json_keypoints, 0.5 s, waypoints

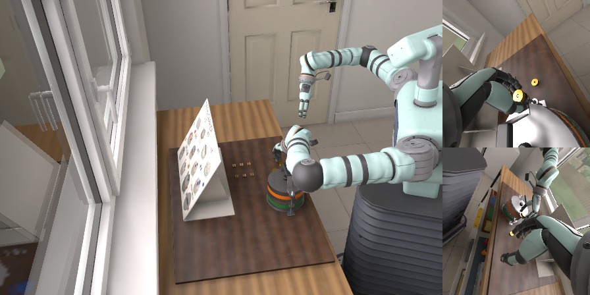R 429 -225 1015, 1 0 -100, 8 100 0, 48, tips 13 9 105, 20 69 106, 5 69 105. L 471 20 928, -1 1 -100, -75 66 2, 29, tips 13 -19 105, 20 -60 105, 5 -60 105. Base. Camera 280 1259 1954, 26 -75 -61, -95 -30 -4
{"right": {"points": [428.3, -225.5, 1134.8, 426.1, -258.8, 1014.7, 431.8, -191.5, 1015.0], "thumb": [12.9, 9.3, 104.7], "index": [20.3, 69.3, 105.6], "middle": [5.4, 69.4, 105.5]}, "left": {"points": [473.0, 18.4, 1048.1, 453.0, 35.6, 928.6, 489.6, 3.7, 927.7], "thumb": [12.6, -18.9, 104.6], "index": [20.0, -60.2, 105.5], "middle": [5.2, -60.0, 104.9]}, "base": [0.0, 0.0, 0.000]}

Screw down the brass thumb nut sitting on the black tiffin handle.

{"right": {"points": [428.3, -225.8, 1134.9, 426.2, -259.2, 1014.8, 431.8, -191.9, 1015.0], "thumb": [12.9, 9.5, 104.7], "middle": [5.4, 69.8, 105.5]}, "left": {"points": [474.6, 18.9, 1049.9, 456.0, 13.6, 929.9, 492.1, 24.3, 929.8], "thumb": [12.6, -24.8, 104.6], "index": [20.0, -54.2, 105.5], "middle": [5.2, -56.0, 104.9]}, "base": [0.0, 0.1, 0.000]}
